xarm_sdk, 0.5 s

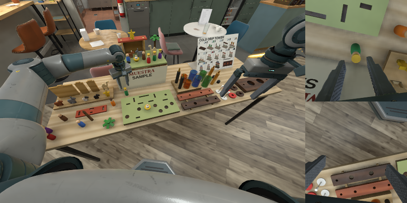R 479 -353 280, 0 0 -100, 0 100 0, 128. L 655 278 107, 11 10 -99, -67 74 1, 45. Base. Camera 129 7 639, 60 7 -80, 11 -99 0
right.set_servo_cartesian([479.3, -352.5, 280.2, 180.0, -0.1, 180.0])
right.set_gripper_position(850)
left.set_servo_cartesian([655.4, 277.9, 106.8, 179.7, 8.6, -137.6])
left.set_gripper_position(301)
base.move(0.0, 0.0, 0.0)

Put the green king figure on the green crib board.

right.set_servo_cartesian([479.2, -352.5, 280.3, 180.0, 0.0, 180.0])
left.set_servo_cartesian([654.2, 277.5, 62.8, 180.1, 8.4, -138.0])
